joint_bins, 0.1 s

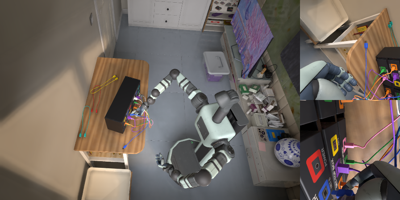R joints 110 73 55 110 25 16 115, 580 -335 177, 99 14 -8, -10 14 -99, 3, tips 9 28 105, 13 49 107, 6 37 54, -8 36 48. L joints 121 25 2 115 -49 -1 59, 467 61 187, 3 -100 8, -50 5 87, 24, tips 12 -21 104, 18 -58 106, 3 -57 105, -10 -58 102. Torso joints 713. Base. Camera 734 484 1658, -19 -52 -83, -96 27 5

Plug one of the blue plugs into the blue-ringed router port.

128 126 128 130 130 135 134 0 128 128 128 128 128 128 128 128 128 128 128 128 128 128 128 128 128 128 128 74 128 128 128 128 128 128 128 128 128 128 128 128 128 128 128 128
